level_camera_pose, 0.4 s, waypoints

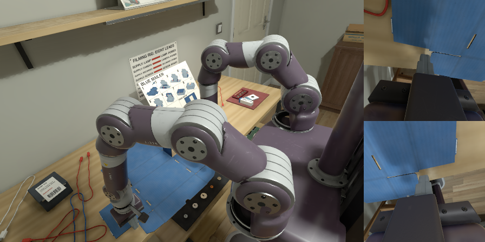R 72 718 665, 0 100 0, 73 0 68, 0. L -239 717 375, 1 100 0, 73 0 69, 0. Base. Camera 751, -5 58 81, 100 9 0
R518680416500600500573500568000 L440679344501600500573500569000 B500500500

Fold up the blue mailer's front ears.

R519683415 L442682343
